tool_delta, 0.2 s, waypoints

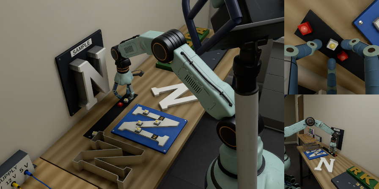R -132 906 1210, 0 100 0, -31 0 -95, 42, tips 0 -29 147, 25 14 146, -25 15 147. Base. Camera 1798, -3 60 80, 100 5 0

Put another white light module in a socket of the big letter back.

R500501503500500500498t500503500i498499500m503499500 B500499500
